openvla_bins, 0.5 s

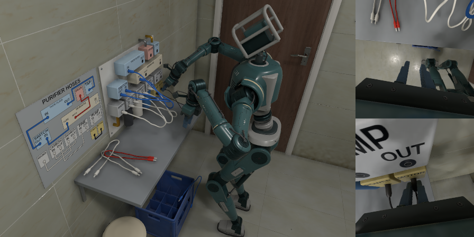R -91 -196 1738, -53 54 65, 40 -52 75, 13. L 44 23 1253, -18 75 63, 51 -48 72, 28. Base. Camera 1763, 1 -83 -56

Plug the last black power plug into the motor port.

131 129 127 128 128 128 0 128 128 128 128 128 128 65 128 128 128
